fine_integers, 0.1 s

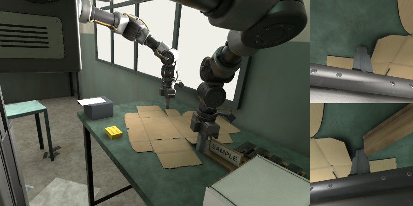R 517 -141 13, 1 5 -100, -22 -97 -6, 0. L 603 248 13, -1 -5 -100, -22 -97 5, 0. Base. Camera 95 -570 372, 44 84 -33, 89 -45 6
51727,-14094,1250,-30674,3418,-78,0,60343,24789,1255,30697,-3376,-116,0,0,0,0

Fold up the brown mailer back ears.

51837,-13173,1111,-29498,3228,-273,0,60055,23926,1111,29521,-3250,-242,39,-4,0,-2
